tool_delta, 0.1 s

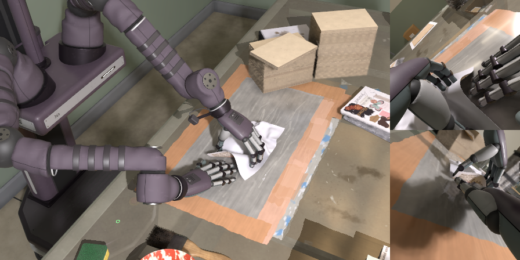R -44 992 833, 19 97 18, 70 -26 66, 31, tips 61 118 83, 27 159 109, 4 171 116, -18 161 111, -41 133 100. L 65 935 936, 1 100 0, -85 1 52, 94, tips 15 11 140, 21 -96 140, 4 -99 140, -12 -92 136, -27 -95 121. Camera 1748, -4 66 75, 100 6 0

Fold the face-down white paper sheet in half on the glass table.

R500500500500500500499t500500500i501499501m500500500r500500500l499503496 L501500500500500500499t500499500i500500500m500501500r500501500
